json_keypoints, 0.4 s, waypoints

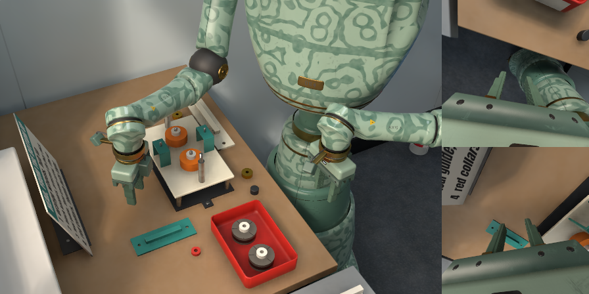R 431 -315 88, 1 -1 -100, -99 -15 0, 40. L 239 89 69, 2 0 -100, -60 -80 -1, 40. Base. Camera 1152 196 1059, -67 -28 -69, -38 92 0
{"right": {"points": [430.4, -314.3, 208.3, 460.7, -310.8, 88.5, 401.5, -319.6, 88.2]}, "left": {"points": [236.8, 89.6, 188.7, 220.7, 65.3, 68.5, 256.7, 112.9, 68.9]}, "base": [0.0, 0.0, 0.000]}

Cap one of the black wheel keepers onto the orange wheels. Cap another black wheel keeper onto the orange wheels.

{"right": {"points": [430.4, -314.9, 208.6, 460.7, -311.3, 88.7, 401.5, -320.1, 88.5]}, "left": {"points": [237.2, 89.6, 188.6, 221.0, 65.3, 68.5, 257.0, 112.9, 68.8]}, "base": [2.2, 14.0, -0.162]}
